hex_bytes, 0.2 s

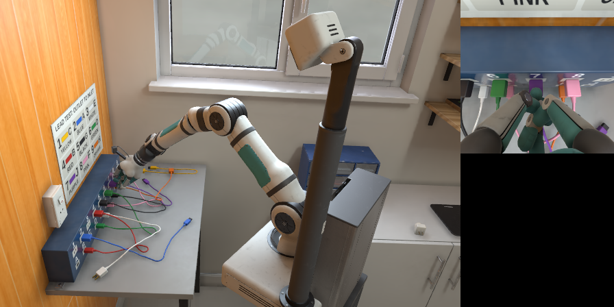R -424 844 1255, -69 72 0, 58 56 59, 18, tips 0 24 107, -23 9 81, -6 17 137, 4 -8 128, -16 9 137. Base. Camera 944, 3 48 88, 100 -5 0

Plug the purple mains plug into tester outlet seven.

7B28727AA800800800E08800800800800800800807817812800800800800800800805802804
